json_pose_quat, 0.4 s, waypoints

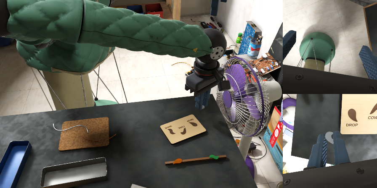R 756 -282 53, 0 0 -100, -44 -90 0, 13. L 710 -25 268, 0 0 -100, 0 -100 0, 110. Camera 899 -890 616, -39 66 -65, 88 47 -5
{"right": {"position": [0.756, -0.282, 0.053], "rotation": [0.002, -0.974, 0.227, -0.002], "gripper": 0.013}, "left": {"position": [0.710, -0.025, 0.268], "rotation": [0.001, -1.000, 0.000, 0.001], "gripper": 0.110}}

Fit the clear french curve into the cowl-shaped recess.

{"right": {"position": [0.747, -0.321, 0.054], "rotation": [0.002, -0.875, 0.484, 0.000], "gripper": 0.011}}
